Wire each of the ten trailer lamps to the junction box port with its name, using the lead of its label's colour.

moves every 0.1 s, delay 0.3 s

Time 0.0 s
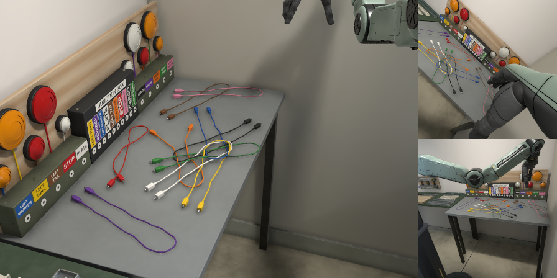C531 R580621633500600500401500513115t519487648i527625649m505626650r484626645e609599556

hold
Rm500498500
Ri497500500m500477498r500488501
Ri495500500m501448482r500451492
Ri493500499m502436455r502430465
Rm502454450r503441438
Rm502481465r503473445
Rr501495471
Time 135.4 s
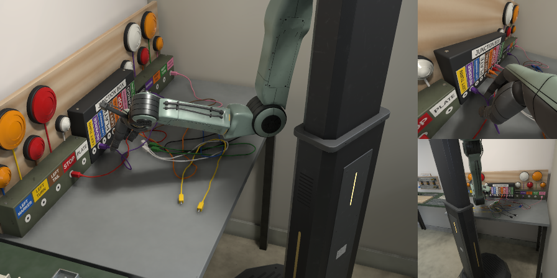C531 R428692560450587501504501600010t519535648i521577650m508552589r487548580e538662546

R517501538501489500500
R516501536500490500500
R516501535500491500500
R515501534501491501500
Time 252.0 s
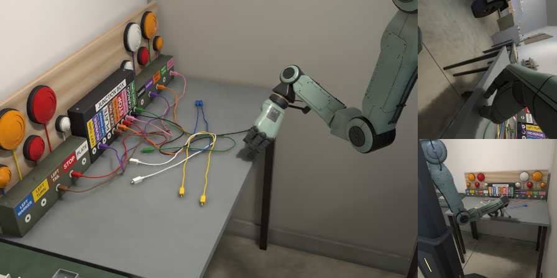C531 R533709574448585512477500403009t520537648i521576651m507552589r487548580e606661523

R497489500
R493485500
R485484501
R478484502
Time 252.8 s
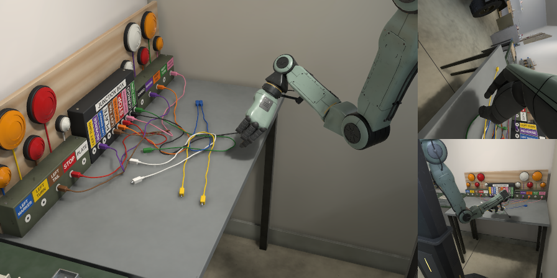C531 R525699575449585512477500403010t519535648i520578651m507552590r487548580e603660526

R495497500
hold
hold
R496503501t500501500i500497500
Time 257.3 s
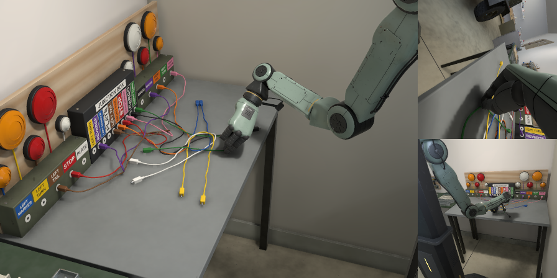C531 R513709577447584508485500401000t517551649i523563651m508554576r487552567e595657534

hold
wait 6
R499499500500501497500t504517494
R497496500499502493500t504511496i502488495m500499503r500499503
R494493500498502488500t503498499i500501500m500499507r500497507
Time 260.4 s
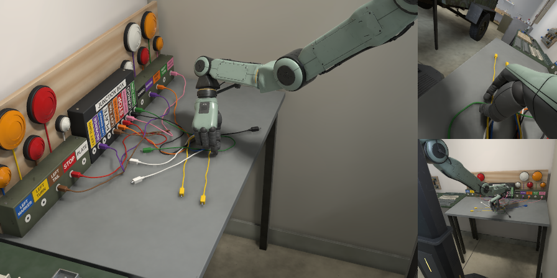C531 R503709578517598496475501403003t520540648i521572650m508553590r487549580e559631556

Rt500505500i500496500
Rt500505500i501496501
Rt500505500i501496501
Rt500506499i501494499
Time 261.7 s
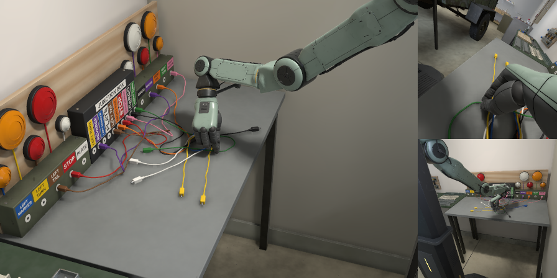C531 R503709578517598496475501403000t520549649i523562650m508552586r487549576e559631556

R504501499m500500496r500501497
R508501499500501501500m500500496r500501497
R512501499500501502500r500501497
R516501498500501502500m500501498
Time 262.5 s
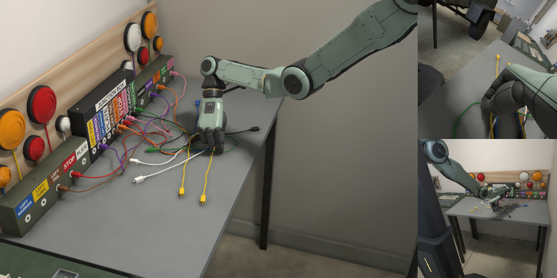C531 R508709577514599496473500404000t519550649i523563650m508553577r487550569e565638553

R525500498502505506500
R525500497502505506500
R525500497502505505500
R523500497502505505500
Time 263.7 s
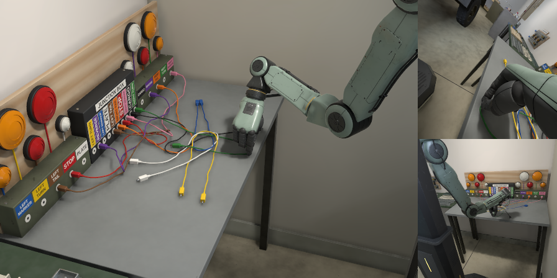C531 R530709574495600503458500409000t518550649i523563650m508554576r487551568e594656535

R500500500t501492500i498507500m500499510r500500508
Rt501489500i498512501m499501509r500498510
Rt501490500i498513501m499500507r500498508
Rt501492500i498513501m500499505
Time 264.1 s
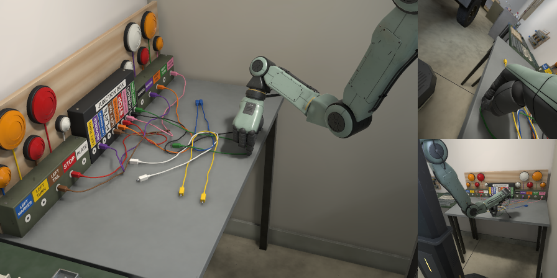C531 R530709574496600503458500409000t518548649i523562650m508553580r487550570e593656535

Rt501495500i499510499m500499503
Ri500504498
hold
Rt501500501i500499499
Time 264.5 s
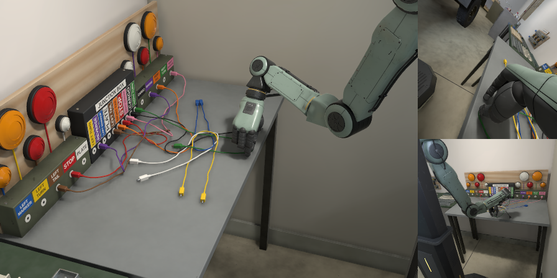C531 R531709574496600502458500409006t519537648i521573651m508552589r487548580e593656535

Ri500499501
Rt501501501i500499501
Rt501501500
Rt501501500i500499500
R499499500t501502500
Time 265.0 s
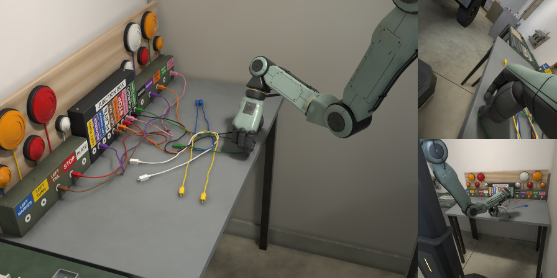C531 R530709574496600503458501409008t519536649i521575650m508553590r487548580e593656535

R498496500
R492493501t500502500i500499500
R484491501499499498500
R476493500498497495500
R468497500498494492500
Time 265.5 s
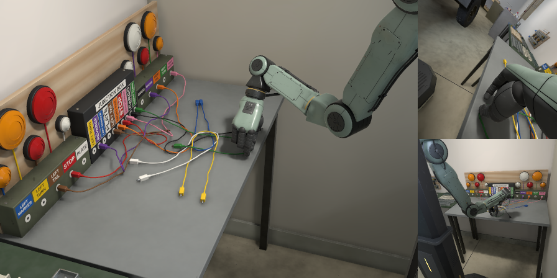C531 R530708574496600503458501409006t520538649i521574650m508552590r487548580e593656535

R466500500497493491500t500501500i500499500
R470501499496494491500
R475501499497494492500
R481503500498496495500
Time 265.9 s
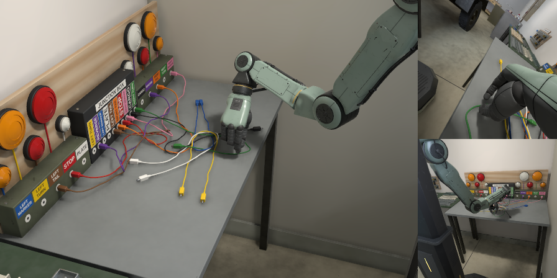C531 R520706575503600500463501407004t520539649i521573650m508552590r487548580e583651542

R487507500499498497500
R493509500
R496507500500500500500
R499504500500500500500
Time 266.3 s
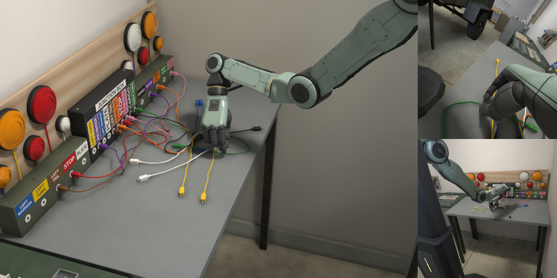C531 R510707575515599495471500404003t520540649i521572650m508552590r487548580e568641551

Rt499502500i500498500
Rt499505500i500495500
Rt499506500i500494500
Rt499507500i501494500
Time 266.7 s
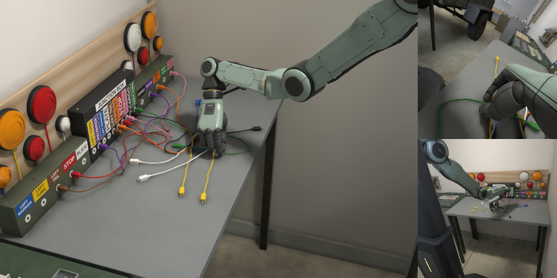C531 R508709575517598495471500404003t520540649i521572650m508552590r487548580e565638553

Rt499507499i501494499
Rt500507499i501494499
Rt500507499i501495499
Rt500507499i501495499
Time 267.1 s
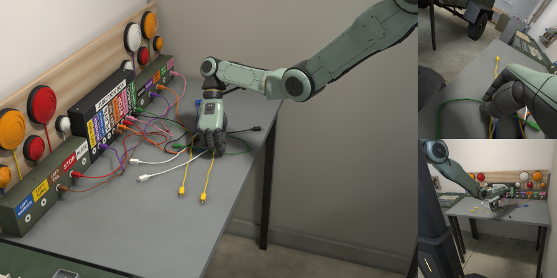C531 R508709575517598495471500404000t520544650i522567651m508552590r487548580e565638553

Rt500506499i500499500
Rt500508497i501494498m500500499r500501499
Rt500511496i501490497m500499496r500500496
Rt501513495i502488496
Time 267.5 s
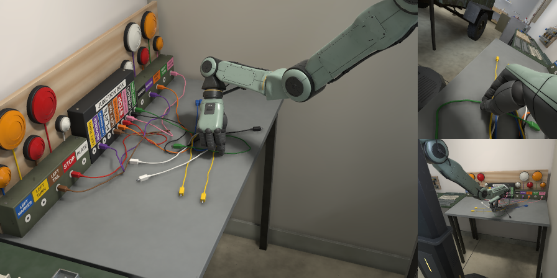C531 R508709575517598495471501404000t520548650i522563651m508552590r487548580e565638553

Ri502488496m500500496r500500496
Rm501500496r500500496
R502501499m501500496
R505501498500501501500m500500496r500500497
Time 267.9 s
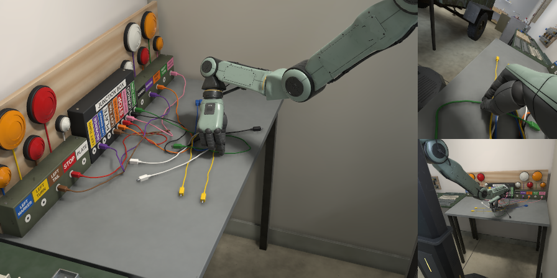C531 R508709575517598495471500404000t520549649i522563651m508552586r487548576e565638553

R510501498500502501500m500500496r500501497
R514501497500503501500m500500496r500501497
R515501498500503502500m500500497r500501497
R515500498500503502500m500501497
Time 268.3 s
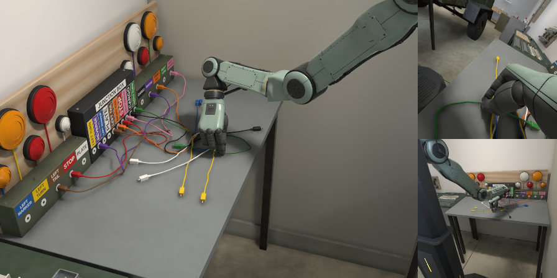C531 R509709575516599496471500404000t520549649i522563651m508552581r487548572e566639552

R516500497500504501500r500501498
R516500497500505501500t501511497i502490497m500502498r500502499
R516500498501505502500t500510497i501491497r500502499
R517500498501505502500t500507498i501494498m500501500
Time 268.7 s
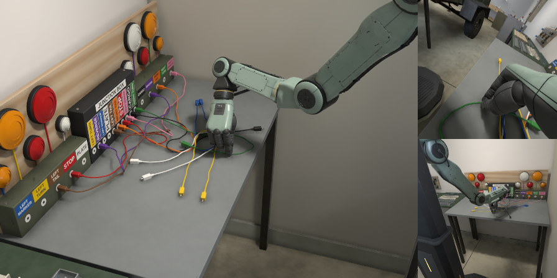C531 R515709574513599495466500406000t520549649i522563651m508553577r487550569e573645548

R517500497501506502500m500499503r500500502
R516500497500506502500t501508498i501494498m500499504r500499503
R516500497500505501500t501509498
R516501498501505501500t502511497i501493498
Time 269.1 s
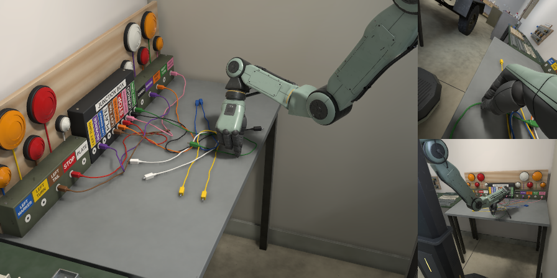C531 R522709572510599496459500409000t519548649i523562650m508554576r487552568e582651543

R513501498501505501500t501513496i501491497m500500499r500500499
R510500498t502513496i501490497m500500498
R506500499500501500500t502514496i502488496r500501498
R502501500500501500500t502514496i502487496m500501498
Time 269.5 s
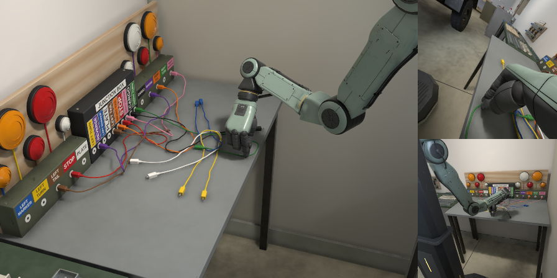C531 R528709571507600496451500413000t518549650i523562650m508553579r487551571e589655537

Rr500501498
hold
Rm500500499
hold
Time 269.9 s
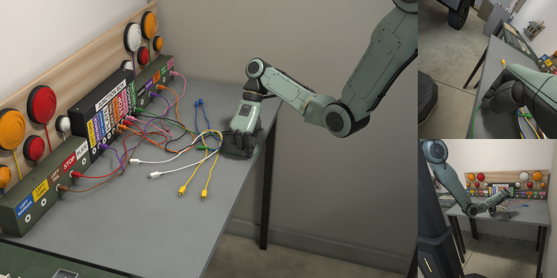C531 R530709571506600496449500414000t518550649i522563651m508554577r487552568e592656535

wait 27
Rt502512496i502488496m500500501
R499500500t502505498i501495498m500499505r500498504
Rt502494499i499508501m500500508r500499507
Rt501489500i498513501m500499511r500497511
Rt501488499m500499509
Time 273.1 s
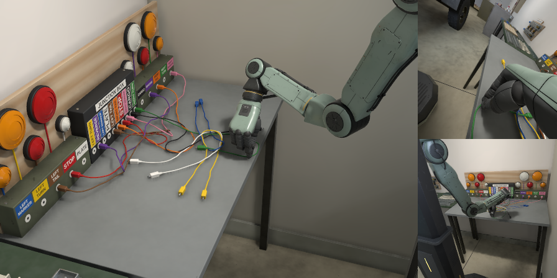C531 R530709571506600496449500414000t518550649i522563651m508554576r487552567e592656535

Rt500492500i499506499r500499505
Rt500497500i500503499r500500502
hold
R500499500t501499500
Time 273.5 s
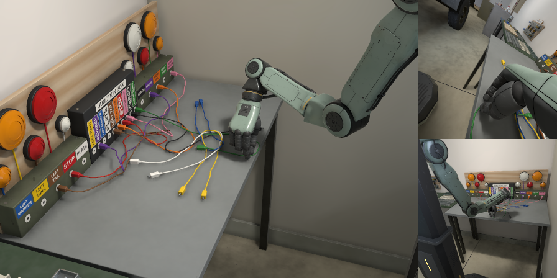C531 R530709571506600496449500414002t519541649i521573651m508553588r487549578e592656535

R499496500t501498500i500501500
R497492501501500501500t500498500
R494488502502500503500
R491487502503499505500
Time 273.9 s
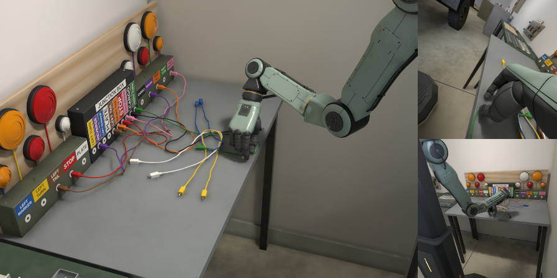C531 R530709571506600496449500414006t519538649i521575650m508552589r487549580e592656535

R487489502503496507500
R483491503503493508500
R482492504505492511500
R481493504505492513500
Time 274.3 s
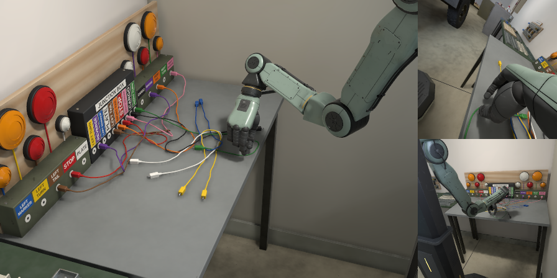C531 R527705572502600499450501414008t520536649i521576650m508552589r487549580e592656535

R482494504505492513500
R480495505505492513500
R478496505505493514500
R475497506504494514500
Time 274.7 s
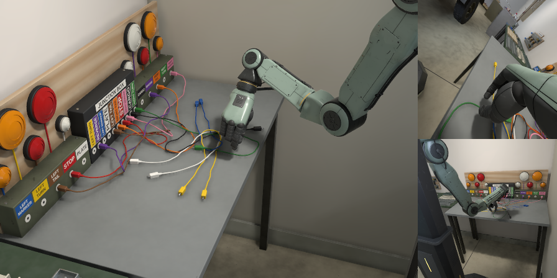C531 R519701574487599506460500409008t519536649i521576650m508552589r487549580e590655536

R471499507504494515500
R469500508504494515500
R469500508503494514500
R473500507502495513500
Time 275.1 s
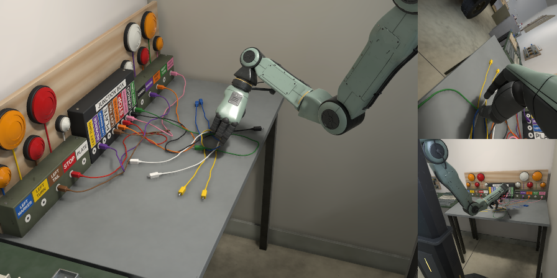C531 R508699576466594511470500405008t519536649i521576650m508552589r487549580e589655537

R480500505502497510500
R489501503501498506500
R496500501
hold
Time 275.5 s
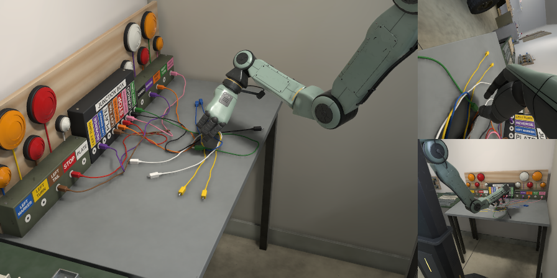C531 R494698580447584511479500402008t519536649i521576650m508552589r487549580e585652541

hold
R498508500t500501500i500499500
R496516501
R495520501501499500500
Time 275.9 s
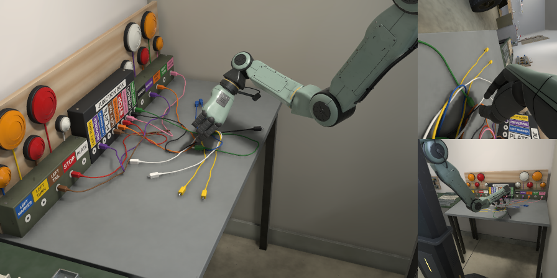C531 R491698581442581511480500402008t519536649i521576650m508552589r487549580e584652542

R496520501
R499516500
R500510500
hold
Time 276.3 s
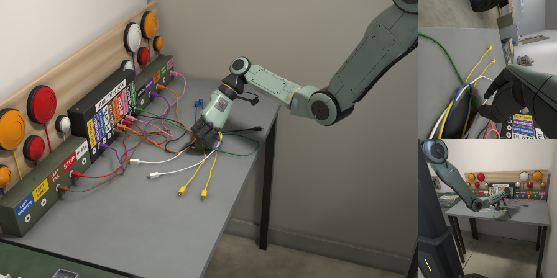C531 R490704582442581511481500402007t520537649i521575650m508552589r487549580e583651543

R500501500
Rt500502500i500498500
Rt500505500i500495500
hold
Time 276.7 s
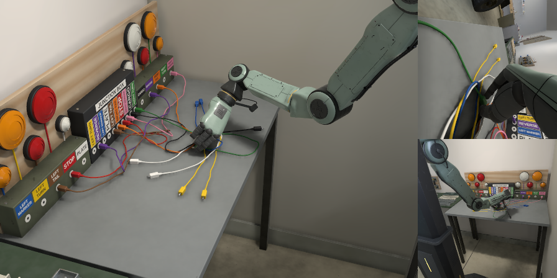C531 R489709582442581511481500402007t520537649i521575650m508552589r487549580e582650543

Rt500505500i501495500
Rt500502499i501496499
Rt501509497i502490497m500500497r500500497
Rt501515495i502484494m500499496r500500496
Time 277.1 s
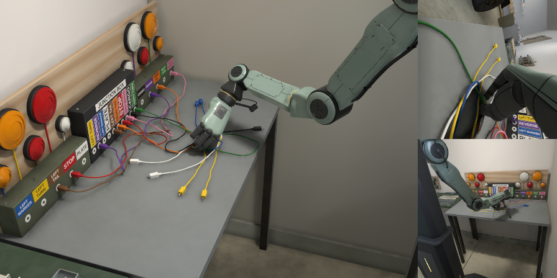C531 R489709582442581512481501402002t520541649i521571651m508552589r487549580e582651543

Rt502518494i503483494
Rm500500496r500500497
Ri503483494m500500496r500500497
Rm500500496r500500497
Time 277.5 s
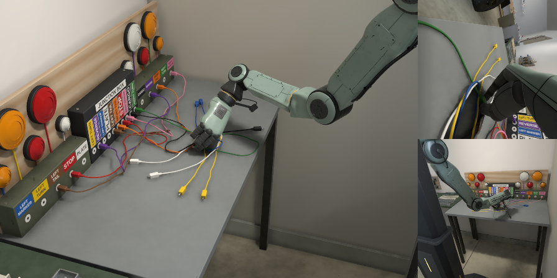C531 R489709582442581511481501402000t519542648i521569650m508552586r487549577e582651543

Rm500500496r500500497
Rm500500496r500501497
R501498499
R502495499m500501497r500501497
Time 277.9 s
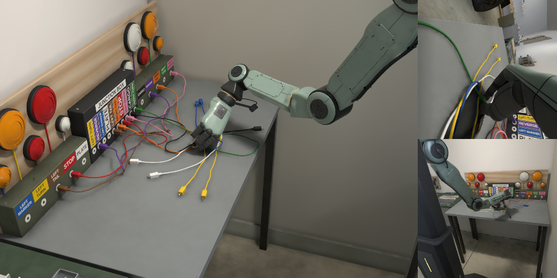C531 R489709582442581512481501402000t519542648i522569650m508552582r487549573e582651543

R504494499
R506494499
R509496498500501500500t503517495m500501499r500501498
R512498498
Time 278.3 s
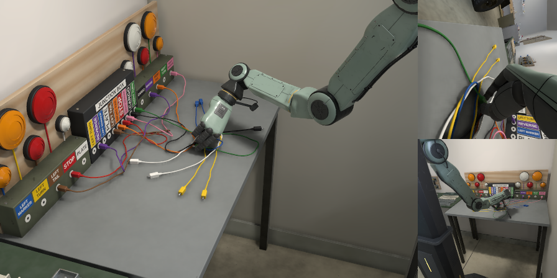C531 R490708581442581512481501402000t519542648i522569650m508553577r487550569e582651543

R513499498500501500500
R513500498
R512500498500501500500
R512500497
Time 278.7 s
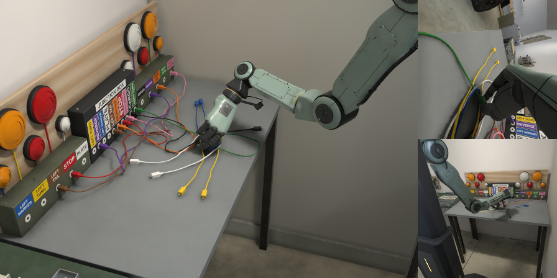C531 R494706580442581512480501402000t519543648i522570650m508554576r487551567e586653541

R510500498500501500500
R507500499
R504500499t502518494i503482493r500501500
hold
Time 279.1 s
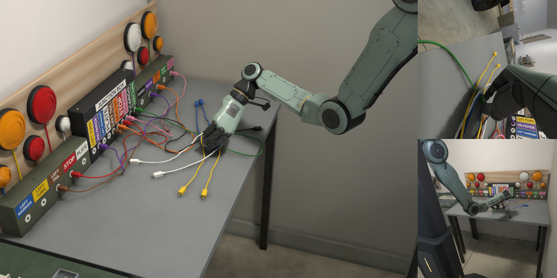C531 R500706579442581513479501402000t519543648i522570650m508554576r487551567e590655537

hold
hold
hold
R500500500499504499500
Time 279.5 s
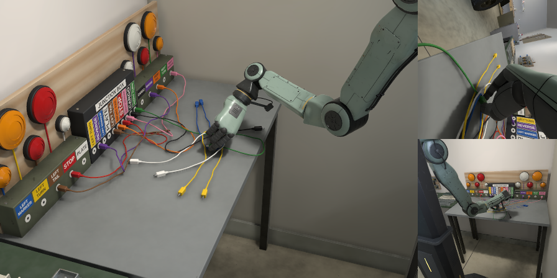C531 R501706579442581513478501402000t519543648i523569650m508554576r487552567e591656536

R500499500499508499500
R501499499500513499500
R501500498500516499500
R501500498500517499500
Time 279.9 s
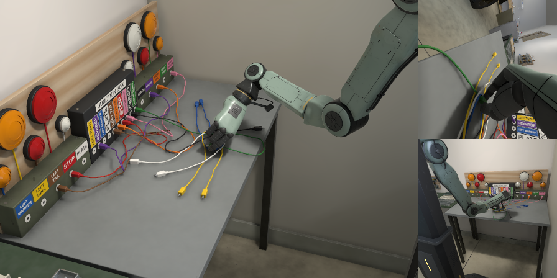C531 R501706579444581515474500403000t518543648i523569650m508554576r487552567e592656536

R501500498499517499500
R501500498499517499500
R501500499499517499500
R501499499499518499500
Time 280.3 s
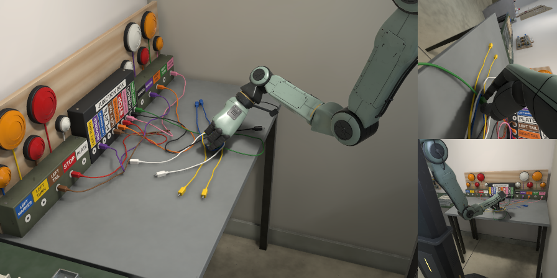C531 R502706579451583527452500412000t518543648i523569650m508554576r487552567e596659529

R501499498500518499500
R500500498500517499500
R500500499499517500500
R500501500498516499500
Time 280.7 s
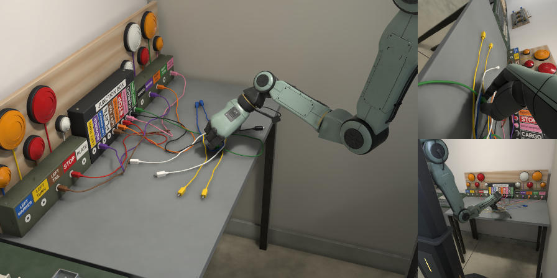C531 R502706579461584538431500428000t518543648i523569650m508554576r487552567e602661522

R500503500498514499500
R500504500498511499500
R500504500498507499500t503517494
R499502500499504499500t503512496i501488495m500499503r500499503
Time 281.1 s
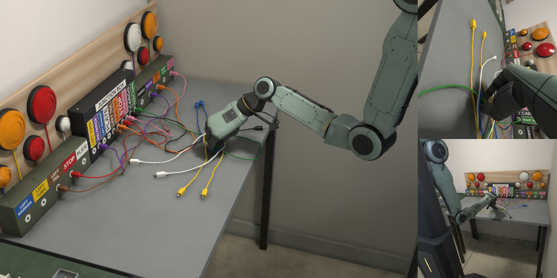C531 R503707579473586544415500447000t518543648i523569650m508554576r487552567e605662517

Rt502502499i499498499m500498508r500497507
Rt501495500i498505500m500500508r500499509
Rt501494500i498506500m500500505r500499507
Ri499505500m500500503r500499506
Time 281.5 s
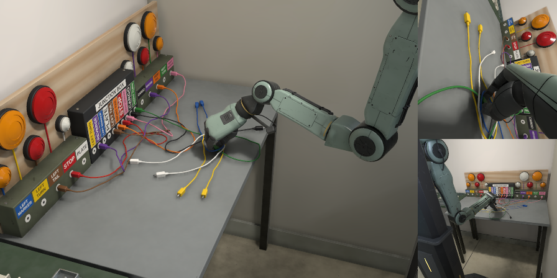C531 R503708579478587544410500456000t518542648i522570650m508553578r487551569e606662515

Rm499500503
hold
R500499500t500500501i500499500m500500503
R500496500i500499500
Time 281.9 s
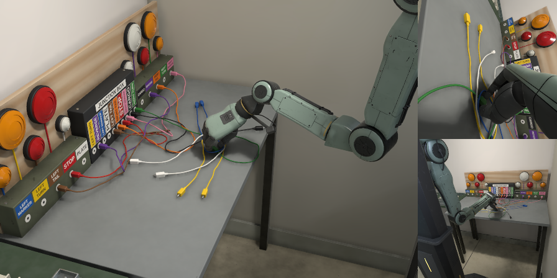C531 R503708579478587545410500456008t519537648i521576650m508552585r487549579e606662515

R500494500m500500502
R501490500
R501487501499502499500
R502487502497505499500
